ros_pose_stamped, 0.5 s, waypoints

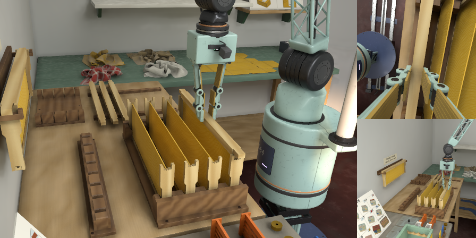R 435 154 184, 0 0 -100, 99 10 0, 24. Base. Camera 743 1097 621, -21 -88 -42, -98 21 4
pose: {position: {x: 0.4353, y: 0.1539, z: 0.1840}, orientation: {x: -0.670, y: -0.742, z: 0.000, w: 0.002}}
gripper: {position: 0.0240}
base: {forward: 0.0000, left: 0.0000, turn_left: 0.000}

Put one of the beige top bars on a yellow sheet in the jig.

pose: {position: {x: 0.4353, y: 0.1539, z: 0.1693}, orientation: {x: -0.671, y: -0.741, z: -0.005, w: 0.002}}
gripper: {position: 0.0000}
